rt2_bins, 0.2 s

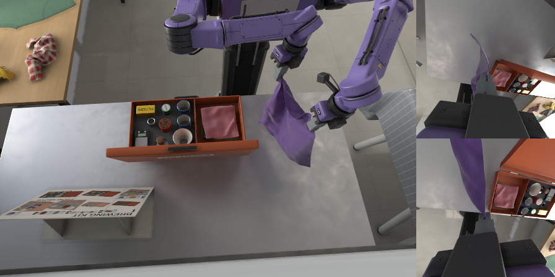R 359 8 331, 9 -15 -98, 35 -92 17, 2. L 564 76 352, -5 -18 -98, 17 -97 17, 2. Base. Camera 916 -259 1111, -40 2 -92, 7 100 -1

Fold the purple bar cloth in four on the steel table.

0 127 125 133 121 132 123 255 131 127 123 122 132 141 255 128 128 128
